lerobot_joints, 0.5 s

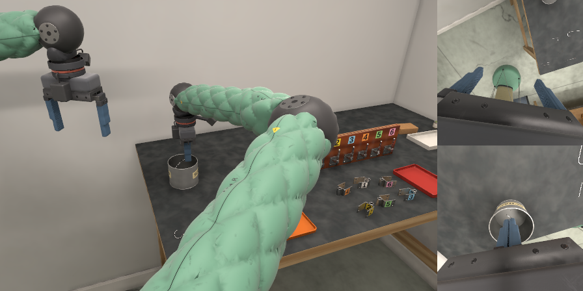R joints 102 20 -110 72 -74 79 -67, 945 -50 94, -1 -1 -100, -90 -43 1, 1. L joints 112 39 -89 115 112 -96 77, 637 82 328, 0 0 -100, 0 -100 0, 110. Torso joints 604. Camera 83 -377 631, 85 22 -47, 25 -97 -1
{"right_j1.pos": 102.2, "right_j2.pos": 20.0, "right_j3.pos": -110.3, "right_j4.pos": 72.1, "right_j5.pos": -74.2, "right_j6.pos": 78.7, "right_j7.pos": -66.8, "right_grip.pos": 1, "left_j1.pos": 112.4, "left_j2.pos": 39.0, "left_j3.pos": -88.7, "left_j4.pos": 114.9, "left_j5.pos": 111.8, "left_j6.pos": -96.5, "left_j7.pos": 77.2, "left_grip.pos": 100, "t1.pos": 604.1}

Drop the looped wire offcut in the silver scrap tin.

{"right_j1.pos": 100.6, "right_j2.pos": 20.0, "right_j3.pos": -110.7, "right_j4.pos": 72.1, "right_j5.pos": -75.3, "right_j6.pos": 76.8, "right_j7.pos": -65.1, "right_grip.pos": 4, "left_j1.pos": 112.4, "left_j2.pos": 39.0, "left_j3.pos": -88.6, "left_j4.pos": 114.9, "left_j5.pos": 111.9, "left_j6.pos": -96.5, "left_j7.pos": 77.3, "left_grip.pos": 100, "t1.pos": 604.2}
